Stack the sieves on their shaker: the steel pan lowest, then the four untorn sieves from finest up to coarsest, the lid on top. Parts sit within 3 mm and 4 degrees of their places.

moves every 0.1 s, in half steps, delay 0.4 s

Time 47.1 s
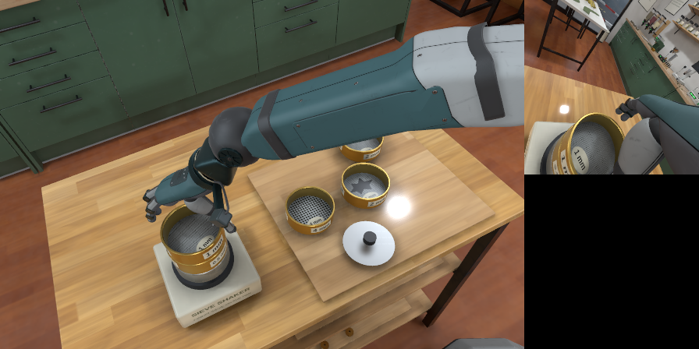C550 R460637341503600500403503524096t515475617i521617618m504616619e568552317

R584508584501516498500t498500500
R584518584500518500500
R585524582500518500500t499500500
R585530582500518500500
R583534581500518500500
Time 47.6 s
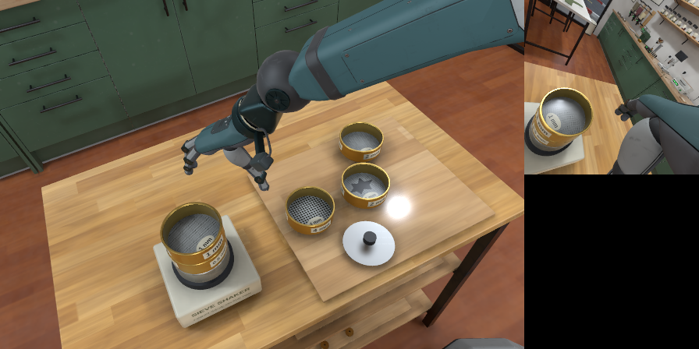C550 R478628358502600499407502536096t517478617i521616618m504616619e578533324

R583538581500518500500
R583540581501518498500
R582544580500518500500
R580546579500518500500
R581548577500518500500
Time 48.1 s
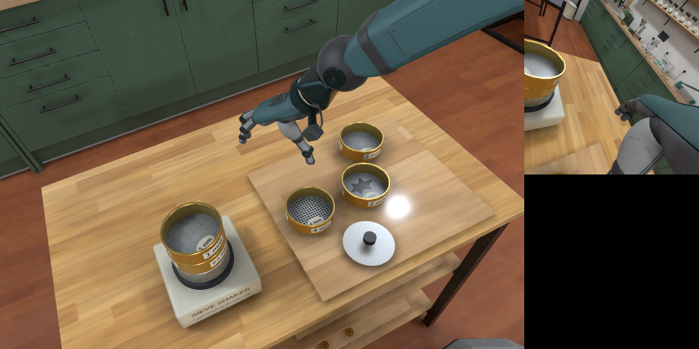C550 R499634378501600499414501550096t515478618i521616618m504616619e586527333

R581550577500518500500
R579552576502518501500
R578554575502518501500
R578554575502518501500
R576554574500518500500
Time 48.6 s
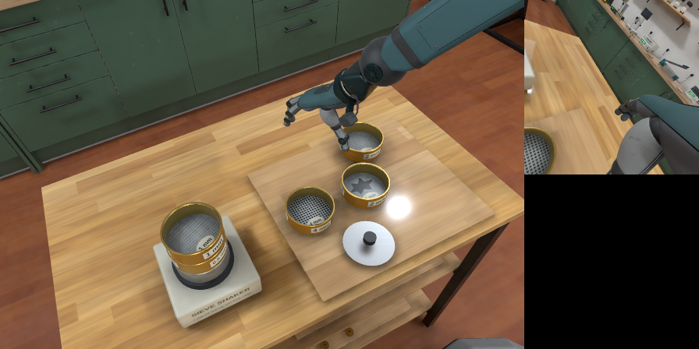C550 R520646398501600499423502564096t515478618i521616618m504616619e592530343

R569550567500516500500
R559544556502514501500
R545532541502510501500
R532520528502506501500
R517510514
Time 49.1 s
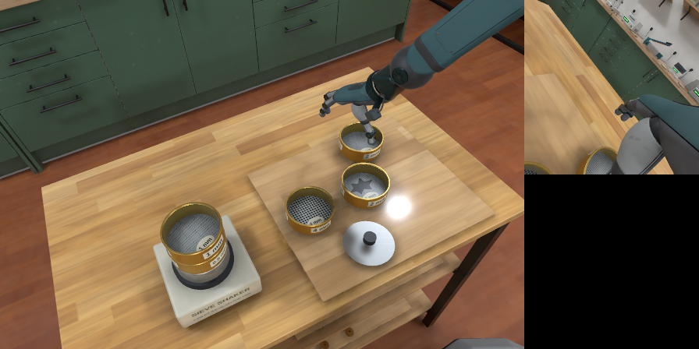C550 R539660416500600499435501576096t515478618i521616618m504616619e597539355

R507502504500502500500
R502500501
R502498501500500500500
R502502501
R502518497
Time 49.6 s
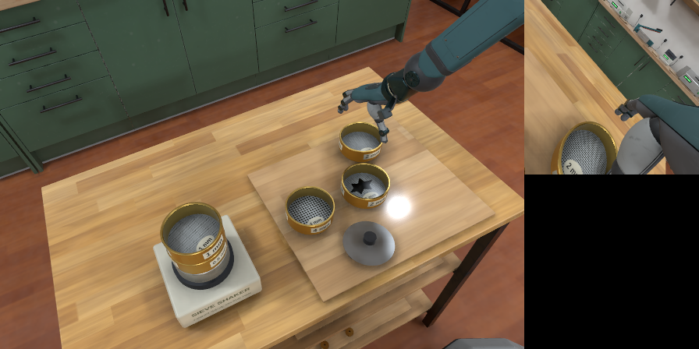C550 R549667426500600500441500581096t515478618i521616618m504616619e601545362

R503538492
R502552494
R499554497
R501546498
R500530500
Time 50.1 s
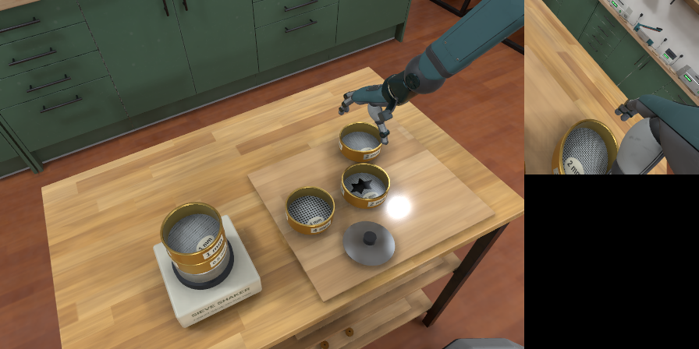C550 R550670425500600500441500581096t515478618i521616618m504616619e600546362

R500516500
hold
hold
hold
Rt500505503i500493504m500495503
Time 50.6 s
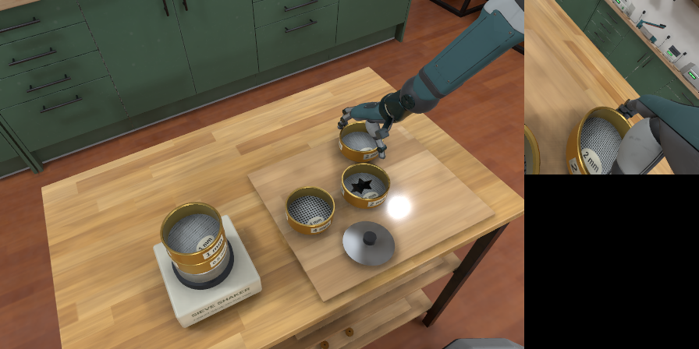C550 R550681425500600500441500581096t515478618i521616618m504616619e599555364

hold
Ri500493504m500495503
Rt501506503i500499500m500496503
Rt501502501m500496503
Rm500495502
Rt501501500m500494501
Rm500494500
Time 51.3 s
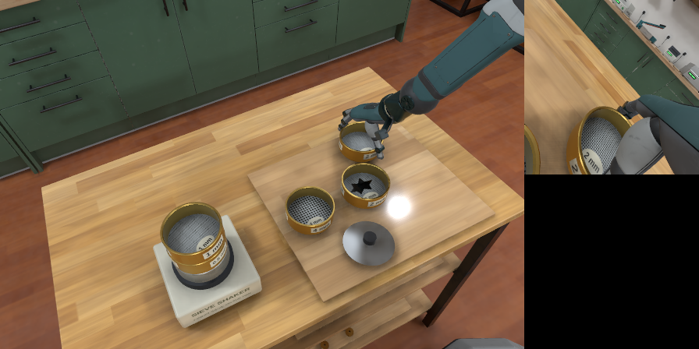C550 R549681425500600500441500581096t515481620i521612621m504611622e599555364

Rt500505502i500498501m500499500
Rt500513504i500493503m500498501
Rt500520504i499489503m500495501
Rt500521504i499488503m500493501
R500500500m500492501
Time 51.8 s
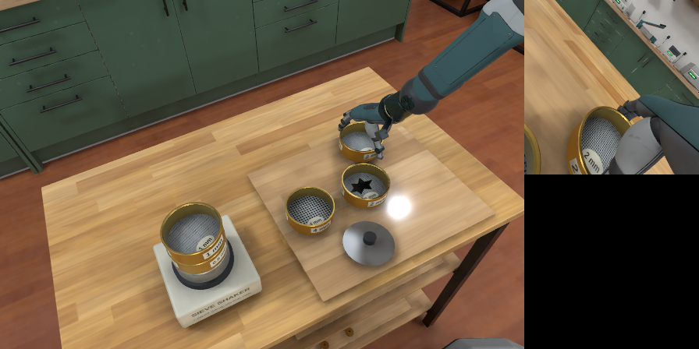C550 R549681425500600500441500581096t515482620i521612621m504605625e599555364

R499496502t499515503m501491501
R499484502
R500466500
R494446494500498500500
R485430486500496500500
R472420474500492500500
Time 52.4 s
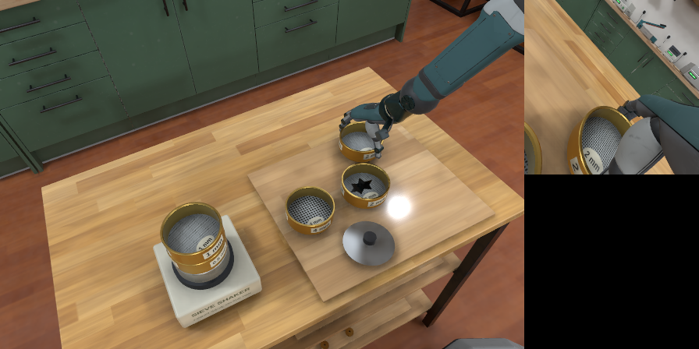C550 R550681425500600500441500581096t515489622i521609621m504606625e599555364

R459418461500490500500
R446422450500488500500
R439428443498486499500
R435436438498484499500
R430440435500482500500
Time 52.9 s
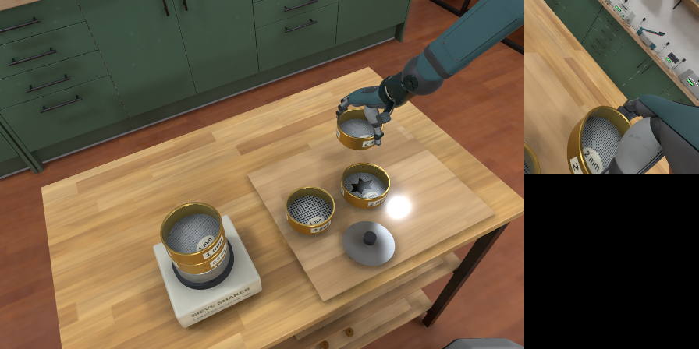C550 R546665421500600500438500579096t515489622i521609621m504606625e599543360

R428446431500482500500
R426450430500482500500
R425454429500484500500
R425458429499484502500
R424462426498482499500t499513502i500489504m500489501
